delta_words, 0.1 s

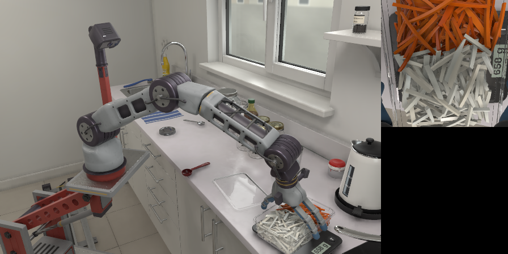R 274 659 830, 21 96 16, 63 -1 -78, 126, tips 19 -91 136, 18 92 135, -18 91 135, -18 -91 136. Base. Camera 1638, -2 39 92, 100 5 0

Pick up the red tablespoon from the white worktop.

R up 1t500501501i500498500m500500500r500500500 B500500500
